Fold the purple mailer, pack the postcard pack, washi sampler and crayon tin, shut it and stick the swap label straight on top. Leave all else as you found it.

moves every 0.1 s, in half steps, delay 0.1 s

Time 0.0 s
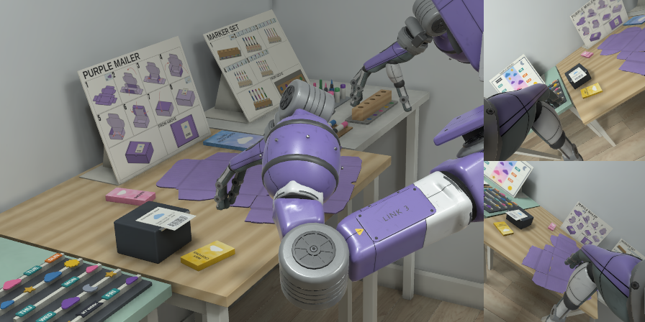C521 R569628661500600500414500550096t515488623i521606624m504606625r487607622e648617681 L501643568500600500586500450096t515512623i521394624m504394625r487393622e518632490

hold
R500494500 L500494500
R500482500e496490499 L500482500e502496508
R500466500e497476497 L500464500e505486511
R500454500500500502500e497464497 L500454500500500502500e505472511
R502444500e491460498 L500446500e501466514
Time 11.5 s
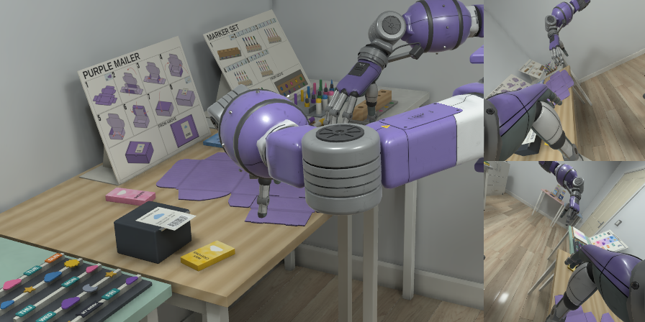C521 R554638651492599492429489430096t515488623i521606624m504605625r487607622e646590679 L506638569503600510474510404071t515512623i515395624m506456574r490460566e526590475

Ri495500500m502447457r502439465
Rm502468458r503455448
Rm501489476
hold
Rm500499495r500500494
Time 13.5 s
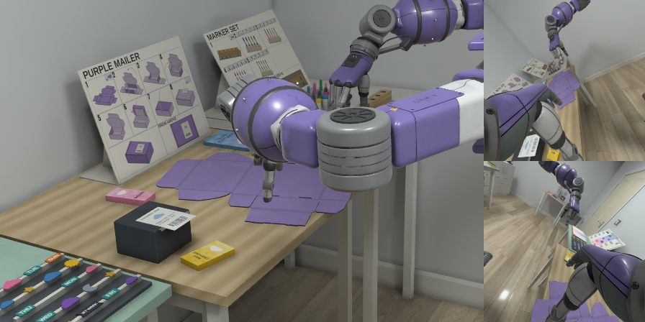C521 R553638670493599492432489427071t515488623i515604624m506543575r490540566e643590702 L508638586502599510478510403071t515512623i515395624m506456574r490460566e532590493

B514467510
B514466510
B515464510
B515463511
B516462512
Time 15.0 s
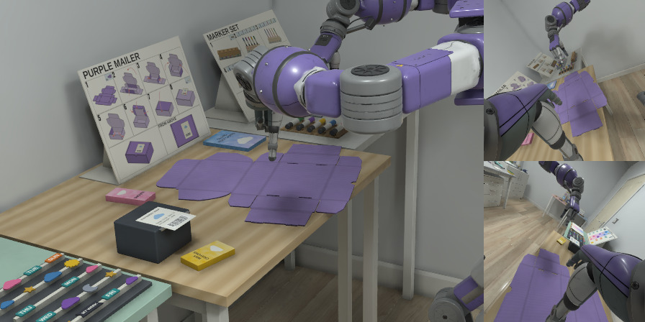C521 R544638725494599491442489419071t515488623i515604624m506543575r490540566e629590768 L510638636501600510491510401071t515512623i515395624m506456574r490460566e546590547

B514464511
B514466510
B514468509
B513470509
B512472509
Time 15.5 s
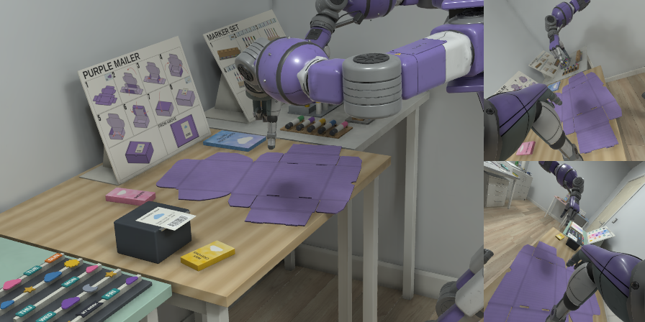C521 R540638742494599491445489417071t515488623i515604624m506543575r490540566e623590789 L510638652501600510495510401071t515512623i515395624m506456574r490460566e549590564

B511473508
B510476507
B509478507
B508480506
B507483505
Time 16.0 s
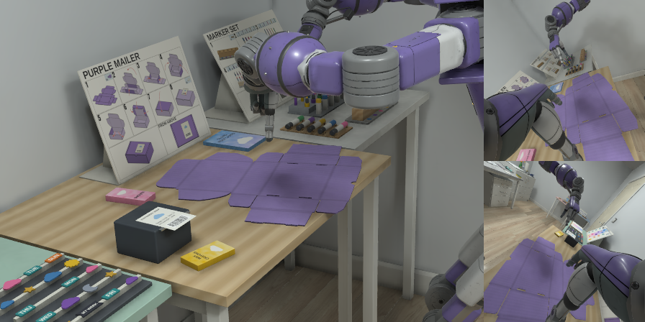C521 R536638754494599491448489415071t515488623i515604624m506543575r490540566e618590804 L508638663500600510498510401071t515512623i515395624m506456574r490460566e550590577

B506485504
B505488504
B504490503
B503493502
B501496501
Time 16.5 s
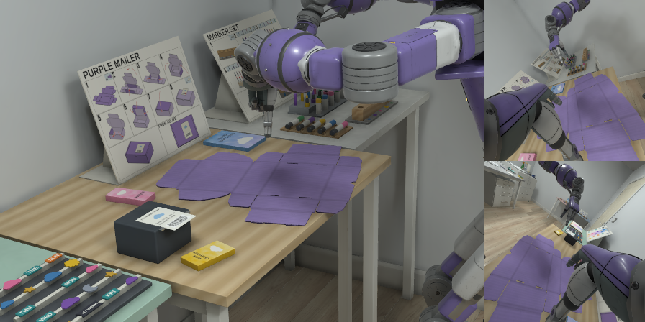C521 R534638761495599491449489415071t515488623i515604624m506543575r490540566e615590812 L508638669500600510499510400071t515512623i515395624m506456574r490460566e551590584

hold
hold
hold
hold
hold
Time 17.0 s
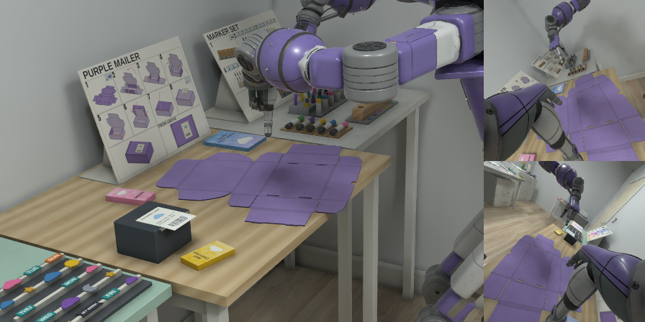C521 R534638762495599491449489414071t515488623i515604624m506543575r490540566e615590813 L508638670500600510499510401071t515512623i515395624m506456574r490460566e551590585

R479536499t500505501i500495501 L481536508t500495501i500510501
R458572498t500511501i500489501 L463572517t500489501i500515501
R450588497t500512501i500489500 L456588523t500488501i500515496
R450586497t500511499i500493498 L456586523t500489499i500513488
R454584496t500511493i500492490e449534477 L460584522t500490493i501512483e469534542
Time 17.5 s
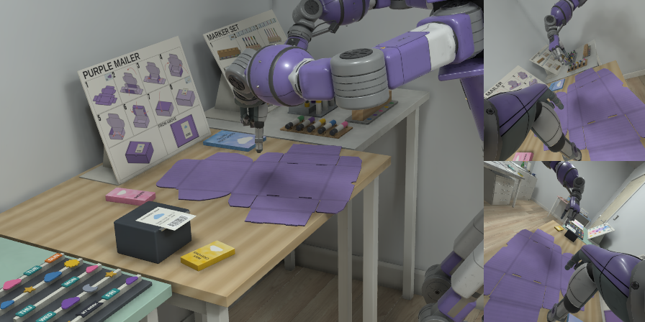C521 R526650762495599491449489414055t515498624i515592626m506543575r490540566e608595811 L502650673501600510499510400053t515502624i515411624m506456574r490460566e546595590

R454582496t500513485i500488482e451534475 L459582520500500502500t500488486i501510488e471534544
R458580498t501510485i501490485e455538474 L463580517t500490485i501508495e476538545
R465580498t501509489i501491492e461540472 L469580516t501490489i501503499e481542541
R473574498t500504495i500497498 L476572512500500502500t500498499i501503499e486538538
R479574499t500504499i500499500 L483572508t500491499i502511496m500500498r500500498e490540535
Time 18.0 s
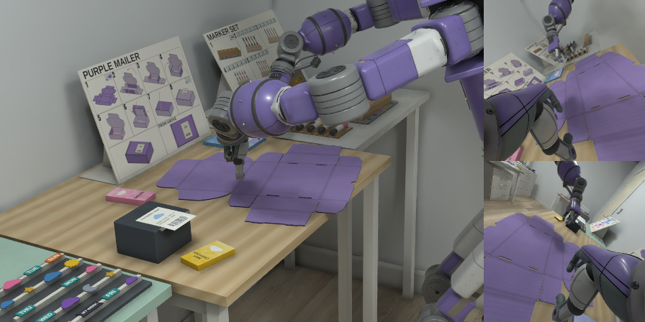C521 R514672761495599490449489414028t516516608i516576608m506543575r490540566e595606804 L491673679501599510499510401027t516484608i517427608m506456574r490460566e539606602

R484568502t500506499i500496499m500500499r500500499 L487568507t500498498i500501500m500501500r499500500e495538532
R490564500t500501500i500498500m500501500 L491564506t500500497m500500501r500500501e497536531
R494536499t500502499i500496499m500500499 L493536504t501500499r500500501e498520519
Rt501509498i502490497m500500497r500500498 L498512500
Rt500499500i500499500m500499500r500500501
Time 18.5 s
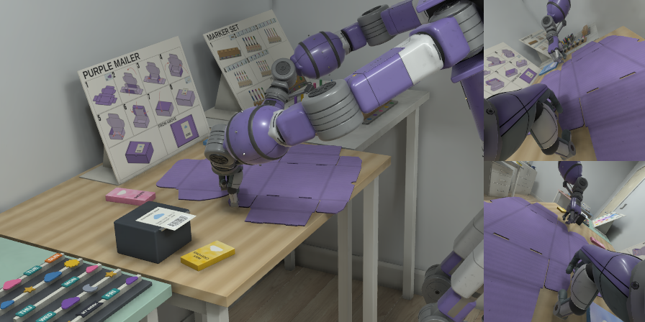C521 R511689761495599490449489414021t516521606i517571607m506544574r490540566e589615798 L488689681501599510499510401022t516480606i517429607m506456574r490460566e538615611

Rt500497501i499504502m500500501r500500501
R500502502i499506502m500500502 L500502500
R502512501 L500512500
R502520500 L502520500
R500522500 L502520500
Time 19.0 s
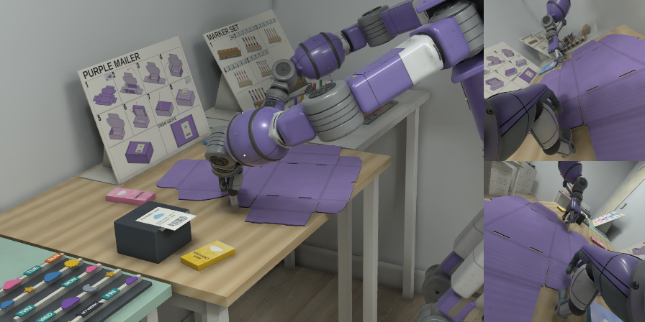C521 R511690761495599491449489415021t516522606i517571608m506543574r490540566e589616797 L488690680500599510499510401021t517478607i517428607m506456574r490460566e538616611

R500518500502500500500 L500518500
R502512500 L500512500500502500500
hold
Rt501500501
Lt499501502
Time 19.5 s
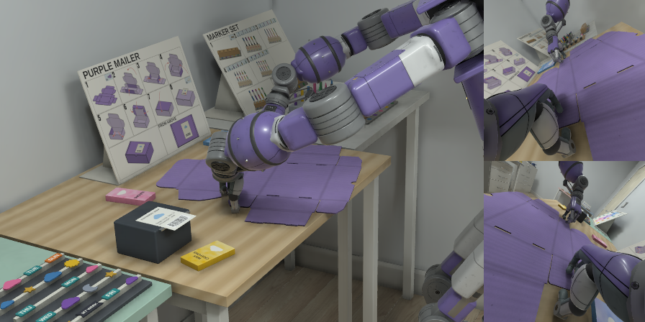C521 R511693761495600492449490415021t516522605i517572607m506543574r490540566e589617796 L488693680500599510498510401020t517478605i517428607m506456574r490460566e538617612

Rt501500502
R499508494 L501508506
R497506486 L502508510t499501502
R496504482 L503506512
R496502484498500500500 L505504511t500501502
L505504511
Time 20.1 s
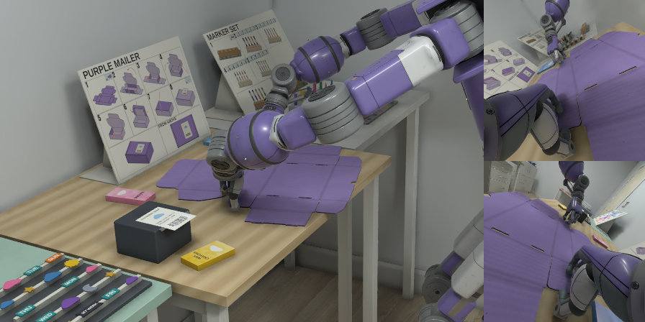C521 R510693759495600492449491415022t516521607i517572608m506543574r490540566e588617796 L488693682500600510498510401021t516478606i517428607m506456574r490460566e538617613

R500502492t502501501 L505502511
hold
Rt502502500 Lt502498500
R501498496 Lt502497499
R501494496t503504499
R499486496 L503500505t502496499
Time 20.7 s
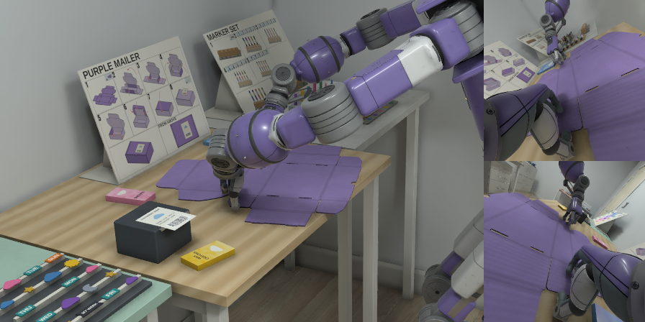C521 R510692758495600492449490414024t516519608i517572608m506543574r490540566e588617796 L488692683500600510498510401023t516481608i517428607m506456574r490460566e537617613

R497478495t502505498 L503492505
R496472491t501506498 L503486505t502495498
R497470488t501506498 L504480507t502494498
R496468482t501507497 L504474509
R494464475 L505470513t502493498
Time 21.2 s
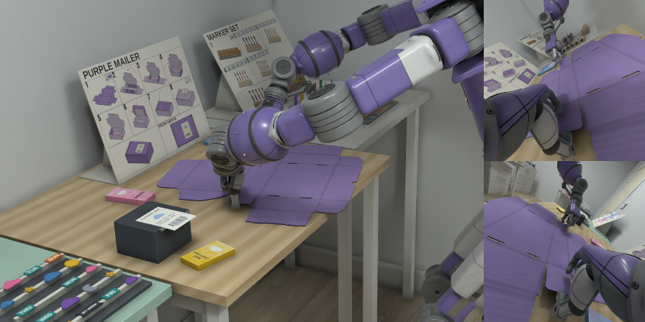C521 R510687758495599492449490415024t517519607i517572608m506543574r490540566e589614798 L489690683500599510498510401023t516481607i517428607m506456574r490460566e537616612

R492464467t501507498e488476501 L507468519e493476496
R491472463 L508466525t502493497
R488486460 L509468531
R487500456t500504500 L511472537t502493498
R489510453t499503501 L512486542
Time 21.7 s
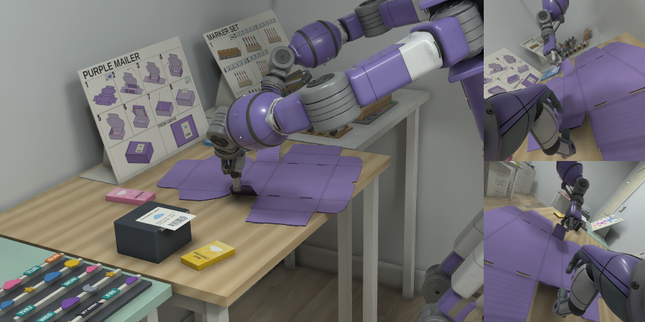C521 R508678750494599492449490415019t518523604i517572608m506543574r490540566e586609798 L490680687500599510498510401020t517478605i517428607m506456574r490460566e536610611

R488518451 L513500544t502496500
R487522456496494501500t498498504 L513510546t501498501
R489514462493490504500t499497503 L513516544t501501503
R492510467489492507500t499497502 L508516527t499505504
R492514467487496507500t500497501e494522485 Lt499504503
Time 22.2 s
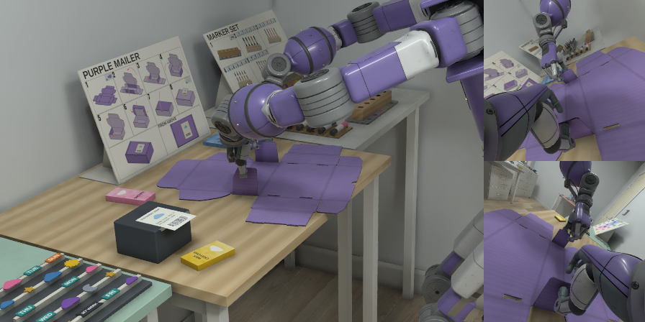C521 R505680739494599489452487413018t517525606i517572608m506543574r490540566e581612793 L493679698501599510498510401015t518473604i517428607m506456574r490460566e534610616

R494522473489500507500t500497501 Lt499504502
R494530477489500507500 L500500498t499503502
R496536484491500504500 L494498483
R498532492495500503500t500499500 L490498465e506492480
R504498491498498500500 L487496456
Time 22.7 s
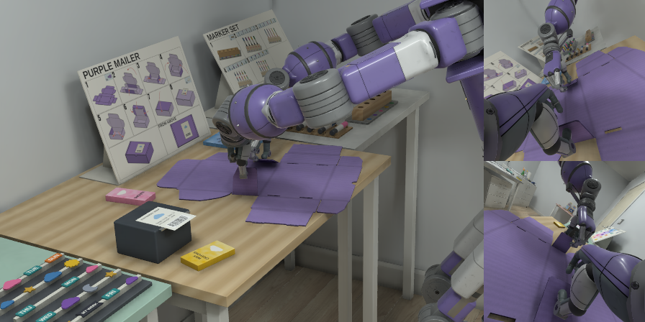C521 R503686731489597479455476414021t516522607i517572608m506543574r490540566e581620788 L493679698500599510498510401021t517479608i517428607m506456574r490460566e534610615

R514464490503496497500 L488496460t500500499
R525452492507494496500t501500499 L494498477
R537462493510494491500 L498500492
R552488496515492484500e500458518
R566512499518490479500t500501500e499464513
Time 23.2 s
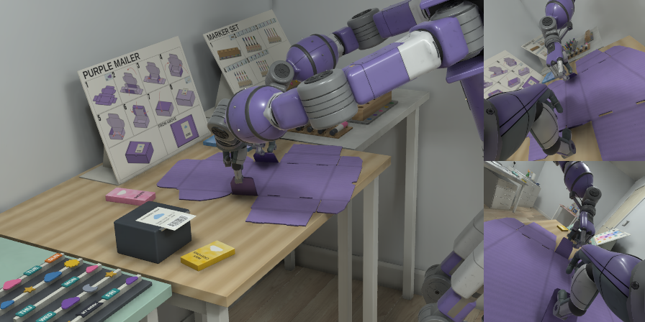C521 R508680729492598482458481411022t517521607i517572608m506543574r490540566e581614792 L491678690500599511498511401021t517479607i517428607m506456574r490460566e535609611

R566524499516492480500e500478508
R557530499514494482500
R540534497509494488500 Lt500499499
R523538493505496495500 L500500502
R513538493 L504502516
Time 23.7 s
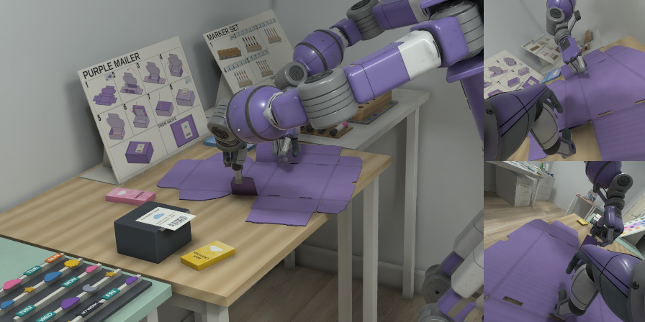C521 R524686729509599496463499407021t517522607i517572608m506543574r490540566e581610794 L491678690500599510498510401021t517479607i517428607m506456574r490460566e535609611

R509536494 L509502531
R505522497 L511502538502502500500
L512502540504504501500
L511506538504506501500
R502506500 L513508538504506499500
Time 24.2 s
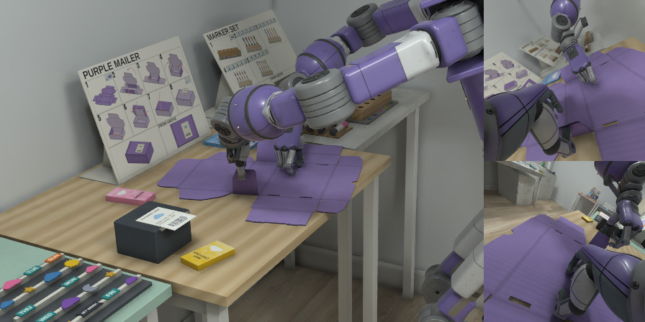C521 R526693728509600496463500407021t517522606i517572607m506543574r490540566e581613793 L493679697500599511497511401020t517478606i517428607m506456574r490460566e534610615

L511512538508504498500
L511516537512502499500t500500501
L509522529513500501500t499501501e505524513
R502500500i500501501 L506530525515500501500e508530515
R508476506 L504536518512500499500
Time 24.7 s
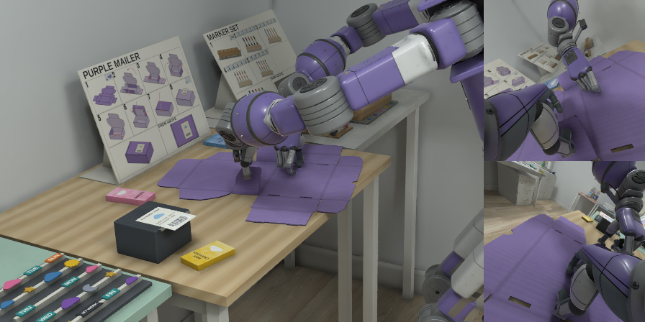C521 R526693728509600497463500407021t517522606i517571607m506543574r490540566e581613793 L496682708501598520493520402021t517478607i517428607m506456574r490460566e534616621

R514450515i499501501e515464527 L505534511
R524436523499502502500 L509498504500502500500
R540444530499506502500 L516460500498504500500
R561462541497510507500 L526444488494504501500t501499500
R581482547496512509500i500499499 L537446473492502500500
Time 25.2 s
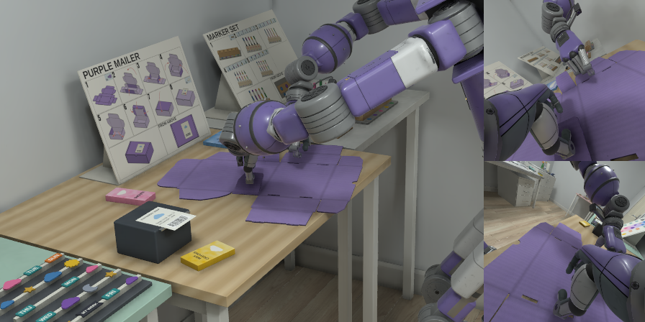C521 R531682731508600496462500408021t517522607i516573608m506543574r490540566e588605800 L498686711502597524492525403021t516479607i517428607m506456574r490460566e535619621

R588490549495512512500 L548458452492500500500e509450434
R587494547495512512500 L558472431492498500500e523452423
R580508541496512509500 L562480422492498500500e535460420
R570524535497510507500 L564484421492498500500e541466422
R545546518 L564496423493496497500e547474427
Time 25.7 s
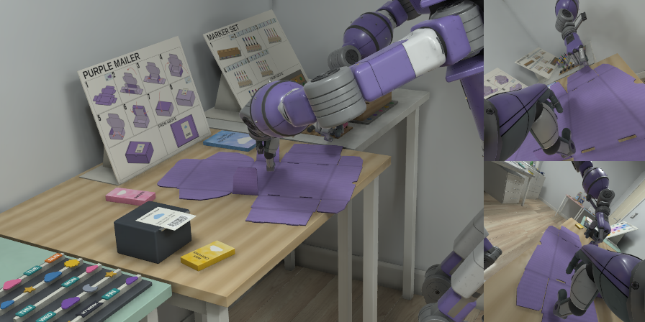C521 R554678745496600492451491413021t517522607i517572607m506543574r490540566e617600812 L512673696500599517492517402020t517478607i517428607m506456574r490460566e539606602

R522558505 L562504424493496497500e551478430
R508540498500500500500 L562512424496496499500e557484437
R502516500 L564520423496496499500
L559530435496496499500
L551544447498496499500
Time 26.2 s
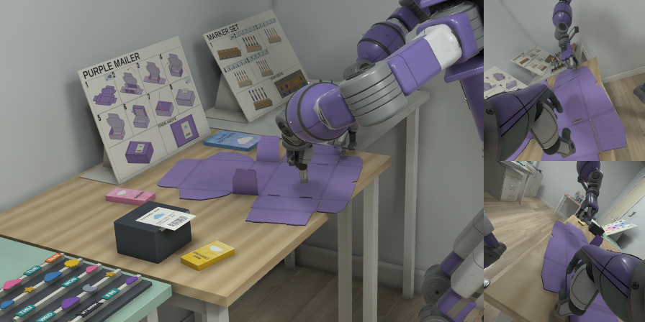C521 R561688747495599491449490414021t517522607i517572607m506543574r490540566e621603812 L529675674500599512497512401020t517478607i517428607m506456574r490460566e554600584

L532556470
L519564485
L507542496
L502514500
hold
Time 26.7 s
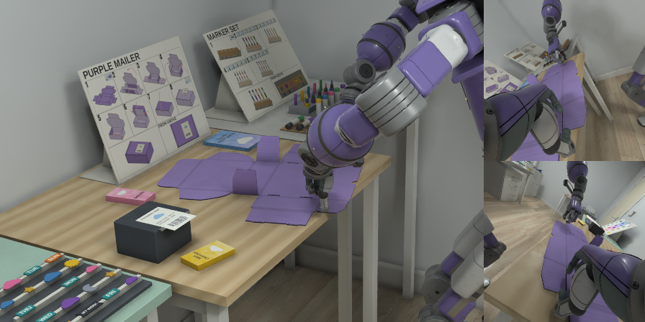C521 R560688747495600492449490414021t517522607i517572607m506543574r490540566e621603812 L538688666500599511498511401020t517478607i517428607m506456574r490460566e559603580

hold
R504510501 L502510501498500500500
R506520501498502500500 L503520503
R504522501 L503522503
R500518500 L500518502
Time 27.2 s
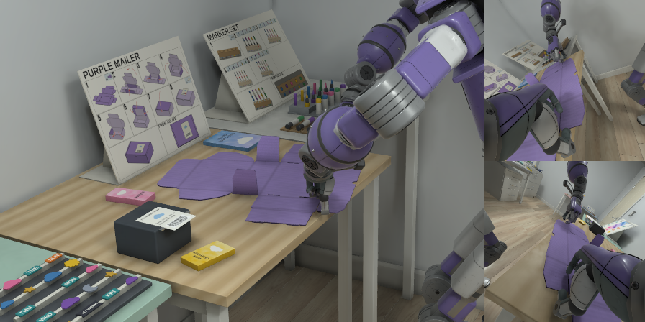C521 R561690747494599491449490415021t517522607i517572607m506543574r490540566e621604812 L538690667500599510498510401020t517478607i517428607m506456574r490460566e559604581

R497510495 L501510506
R497502488 L503502512
R496502484 L505500513e488498509
R496502484 L503500514
R497502488
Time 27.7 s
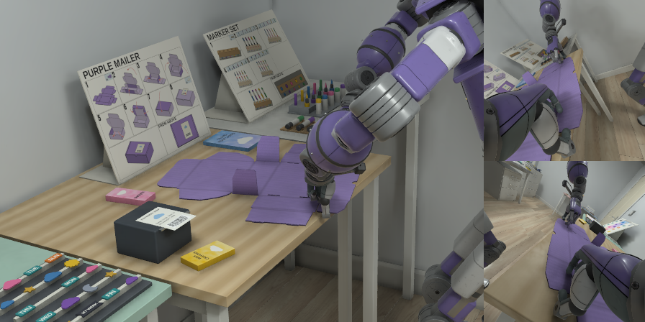C521 R561693746494599491448490415022t516521606i517572607m506543574r490540566e619605812 L539693669500600510498510401021t516479607i517428607m506456574r490460566e557605583

hold
Lt501497499
R498502492t502503499 L501500506
R498498492t502504499 L501496506t501496498
R499492494 L501490504
R499484494498500500500 L501482506t502495498
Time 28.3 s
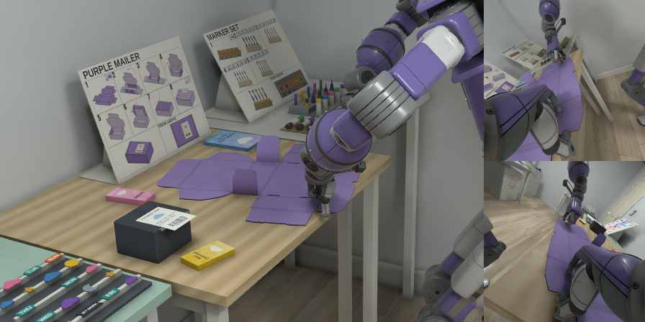C521 R561692745495600492449490415024t516519607i517572607m506543574r490540566e619605812 L539693669500600510498510400023t516481607i517428607m506456574r490460566e556605583

R498478492t502506498e499488502 L501478506
R498474490 L502474508t502495498
R495470489t502507497 L503470512t502494498
R494466483 L504466518
R493464477t502507497 L506466523
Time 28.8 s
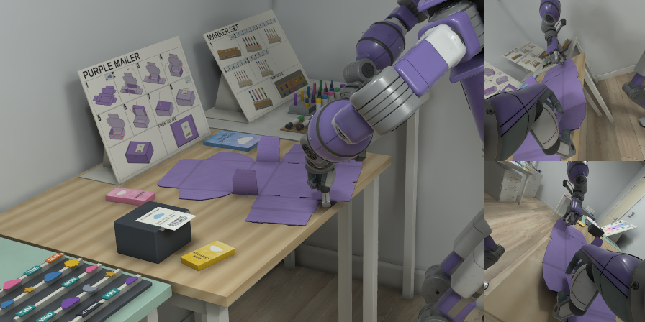C521 R560686744495599491449490415023t517520607i517572607m506543574r490540566e620602812 L539686670500600510498510400022t516479606i517428607m506456574r490460566e557603582

R491466469t502507498 L507466529t502495499
R489472463 L510470535
R488484460 L511484538
R487498456 L512496542
R487506454t500503501 L510502543t500499501
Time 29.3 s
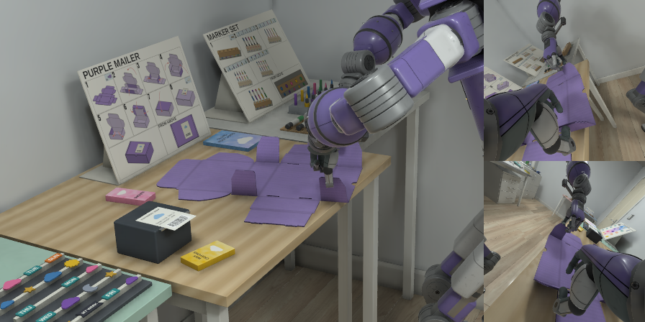C521 R558678735495599491449490415017t518525604i517572607m506543574r490540566e617602812 L542679679500600510498510400018t518475605i517428607m506456574r490460566e555602584

R488504460t499498502 L510504543
R494502475t499496502 L514504540504506501500t499502501
R498500492t499495501 L513506538508510500500t499503501e479510523
L512512534510508500500t499503501
R501500504 L510516533512504499500
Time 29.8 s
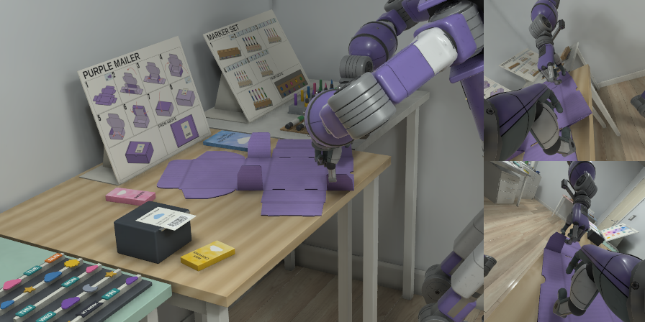C521 R556679728495599491449489415020t517522606i517572607m506543574r490540566e610607810 L545680690501599514494514401020t517477606i517428607m506456574r490460566e548607591

R505498519 L508524527514500499500
R510496535 L505528521514500499500
R512496542e530472513 L504534516510500500500
R512496540e527474510 L504534509506500501500
R506498525 L503522503
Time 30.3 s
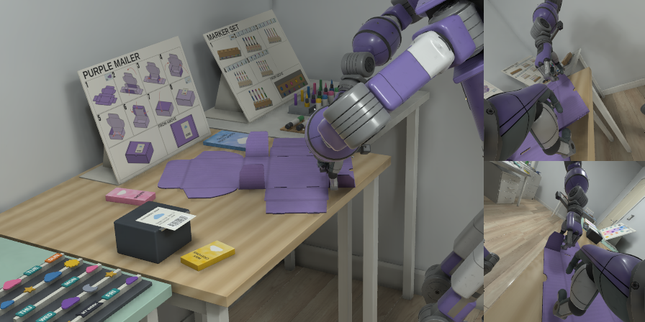C521 R558679734494599491449489415021t517522606i517572607m506543574r490540566e615603812 L547686697502597524493524403021t517478607i517428607m506456574r490460566e547613595

L500508500
hold
hold
L493474504498502500500t499503499i499497500
L485448508496504501500t498508503i498492503
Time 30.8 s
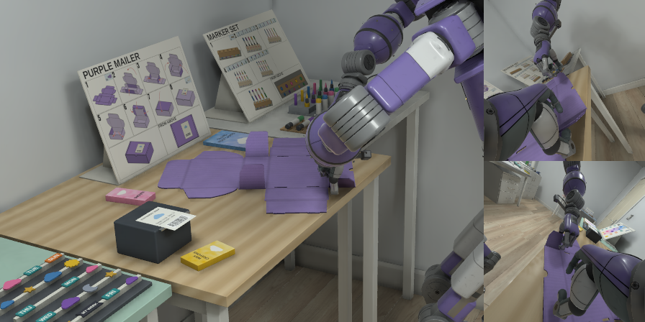C521 R558678738494599491449489415021t517522606i517572607m506543574r490540566e617601812 L547689697502597525493525403021t517478607i517428607m506456574r490460566e547615596

L474442510491506498500t497513511i498487512
L460450512486510495500t498518516i499489515
L439468510482512492500t500511512
L423486514477514489500t501503505i500496504
L425508530477514489500e453498581
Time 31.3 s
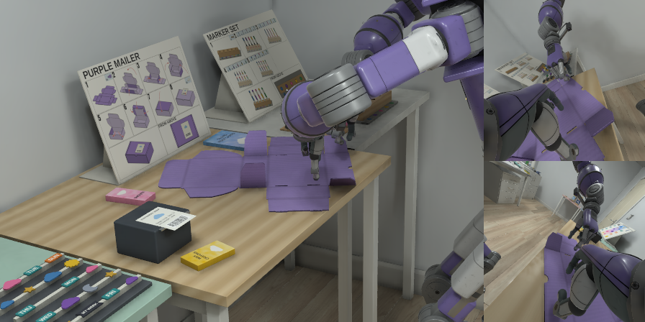C521 R558678738494599491449489415021t517522606i517572607m506543574r490540566e617601812 L535677699507599512485513402048t514498623i515413623m506456574r490460566e540605601

L436528544479514491500e457510595
L454538542485510495500
L472542531489506498500
L489538515
R499500496 L497534505
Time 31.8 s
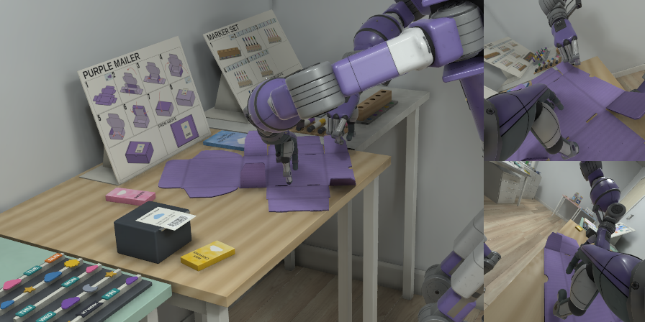C521 R558678738495599491449489415021t517522606i517572607m506543574r490540566e617601812 L523685708514599496476500403047t515496623i515411624m506456574r490460566e531608623

R496502484 L500530500500500502500
R493502471 L500528500
R489502462498498500500 L501526498t498499500
R487504462496496501500 Li500500501
R487506462496494501500 Lt497498500
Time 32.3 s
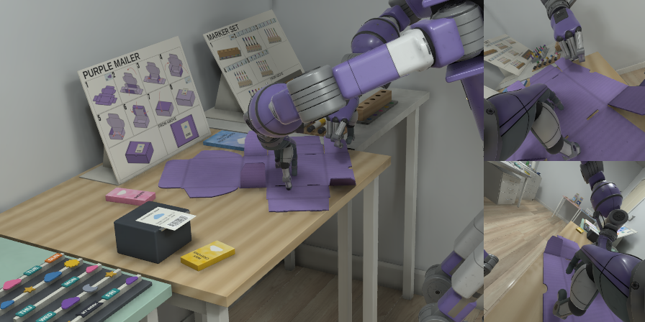C521 R557679731494599490450488414021t517522606i517572607m506543574r490540566e613604811 L522688709513599496476499403048t517497623i515411623m506456574r490460566e531611625

R487506462497494503500 Lt496498500i500499501
R489510463493494506500 Lt496497500
R490516467489498507500
R489522472487500507500 Lt495497499
R490530476487500505500
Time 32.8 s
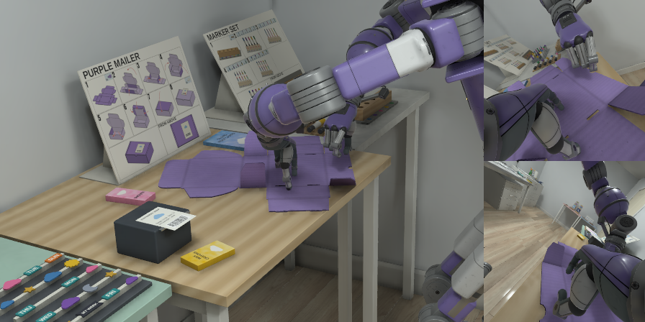C521 R554682720491598483454481413021t517522606i517572607m506543574r490540566e606610808 L522688709513599496476500403048t517497623i515411624m506456574r490460566e531611625

R492536483491500504500 Lt494496499
R494532491495500503500 Lt493496499
R491500496498498500500 Lt494496499
R486466501501496498500 Lt495496500
R486446503503492495500e473446506
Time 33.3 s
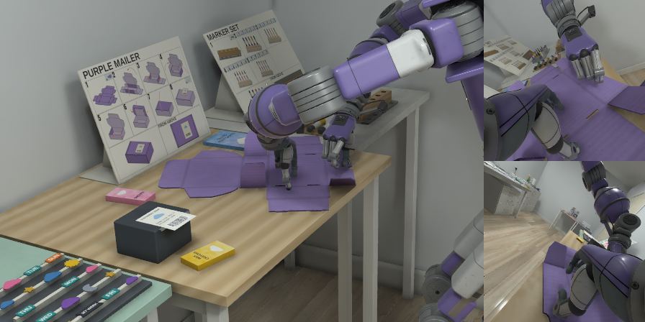C521 R552686716489597477455474414021t517522606i517572607m506543574r490540566e604615805 L522688709513599497476500403048t517497623i515411624m506456574r490460566e531611625

R493444506502490491500
R504460509497488486500 Lt496496500i499499500
R515474511492486481500e499476506
R518474514489484480500e516500507
R524474513489482478500
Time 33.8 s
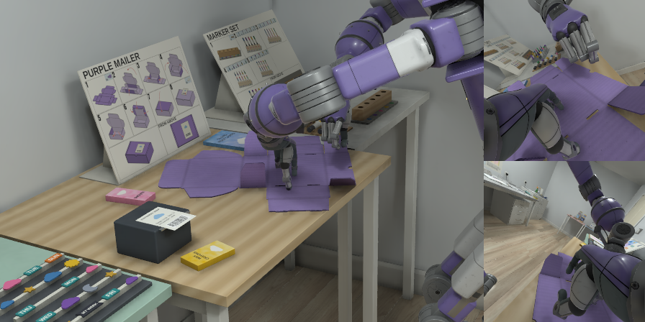C521 R554674719502597474462477410021t517522606i517572607m506543574r490540566e599602807 L522688709513599496476499403048t517497623i515411624m506456574r490460566e531611625

R524474513489482478500
R524476513488482476500
R516482508490486482500
R505492505
hold
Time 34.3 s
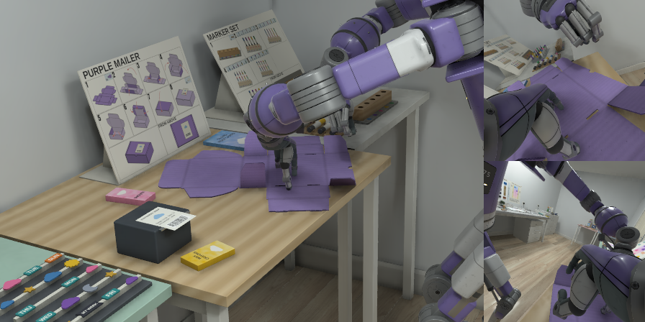C521 R561668721523592467471474408021t517522606i517572607m506543574r490540566e603604808 L522688709513599496476499403048t517496623i515411624m506456574r490460566e531611625

R498502500500500498500
hold
Lt497496500
Li500500501
hold
R495502503
L503528495
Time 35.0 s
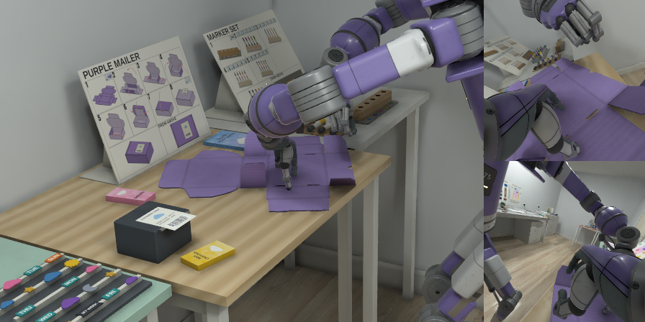C521 R561668721523591467471474408021t517522606i517572607m506543574r490540566e603605808 L522688709513599497476500403048t517497623i515411624m506456574r490460566e531611625

hold
R498502500 Lt497495500
hold
L503526497i499499499
R496502509505504503500 L501518498
R493502516508508506500 L500510498
R494502518508510508500 L499508496
R496502517510510508500 L496508491502502500500
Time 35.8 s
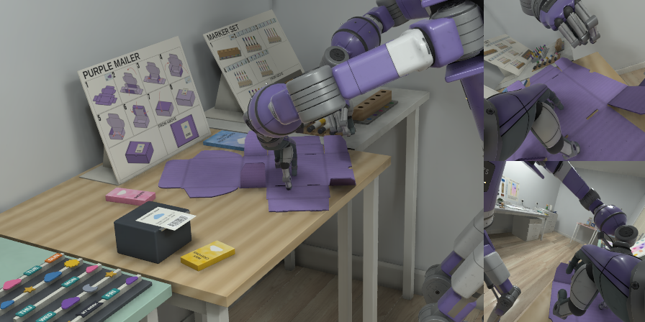C521 R560669722521592468470475408021t517522606i517572607m506543574r490540566e604604809 L522688709513599496476499403048t517496623i515410624m506456574r490460566e531611625

R496504517510510508500 L494508483502506500500i500501501
R494504518510510508500 L492508473500506500500
R493504516510508508500 L490508467500508500500t496502500
R495502515510510508500 L489508462502510500500t496505500e504500483
R495502515508510508500 L487508456500510498500t497506501
